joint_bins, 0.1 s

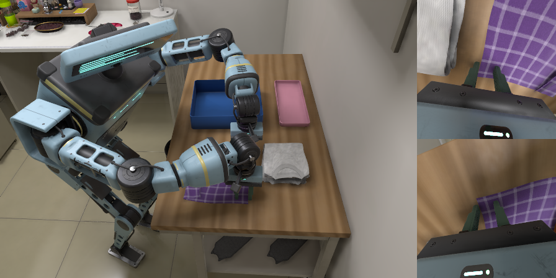R joints 122 11 -83 59 83 -94 -60, 648 -78 13, 1 0 -100, -95 -30 -1, 32. L joints 141 23 -113 84 -74 75 -10, 583 120 13, -1 0 -100, -92 -39 1, 32. Torso joints 268. Base. Camera 871 -722 874, -34 66 -67, 91 42 -5

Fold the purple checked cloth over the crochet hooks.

128 128 128 129 128 128 128 51 128 128 128 128 128 128 128 51 128 128 128 128
